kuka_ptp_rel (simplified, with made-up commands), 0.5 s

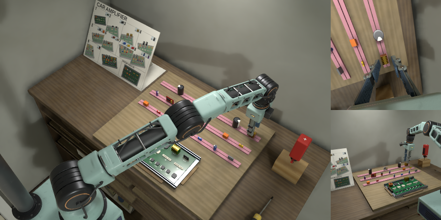R joints 25 71 15 36 -12 66 -106, 725 -235 85, 14 1 -99, 99 -1 14, 38. Torso joints 381. Base. Camera -132 -469 1170, 49 41 -77, 63 -77 0

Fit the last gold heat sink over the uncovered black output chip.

PTP_REL {A1 0.18, A2 0.17, A3 -0.05, A4 1.01, A5 -0.04, A6 -1.14, A7 0.02}
